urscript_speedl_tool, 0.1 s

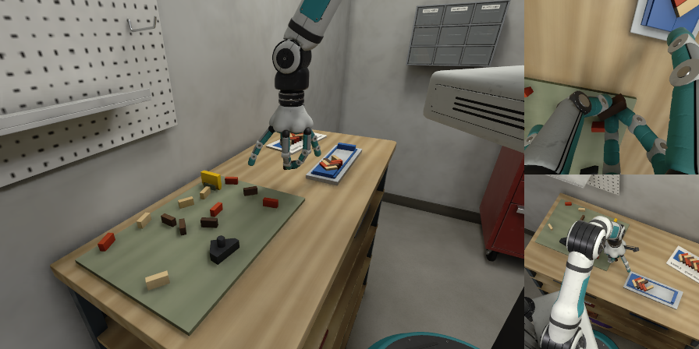R 63 298 667, 0 100 0, 29 0 -96, 10, tips 0 -13 147, 94 -30 143, 8 11 146, -8 10 147, -95 -31 142. Base. Camera 1207, -1 45 90, 100 3 0

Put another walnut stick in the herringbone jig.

speedl(in_tool([0.246, -0.119, 0.001, -0.03, 0.02, 0.08]), a=5)
rq_move(255)
set_thumb([0.000, 0.000, 0.000])
set_index([0.000, 0.000, 0.000])
set_middle([0.000, 0.000, 0.000])
set_ring([0.000, 0.000, 0.000])
set_little([0.000, 0.000, 0.000])
set_base([0.000, 0.000, 0.00])
